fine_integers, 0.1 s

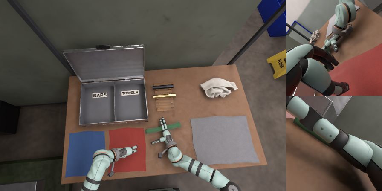R 679 11 817, 44 24 -87, 90 -2 44, 81, tips 103 4 28, 23 121 81, 5 130 84. L 568 206 921, 6 -19 -98, -32 93 -20, 39, tips 13 -13 104, 18 -65 105, 3 -66 105. Base. Camera 540 143 1891, 34 -3 -94, -8 -100 0
67882,1060,81686,20062,20862,7312,8060,10317,368,2768,2269,12064,8077,470,13036,8371,56812,20629,92130,-5095,30585,-3027,3938,1264,-1349,10422,1771,-6534,10502,320,-6560,10505,0,0,0

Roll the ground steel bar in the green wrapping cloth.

69261,1157,81399,20124,20870,7337,8060,10273,383,2779,2268,12129,8033,375,12870,8604,56864,20616,92099,-5095,30593,-3033,3929,1276,-1398,10422,1768,-6460,10499,323,-6489,10500,-6,-2,-2
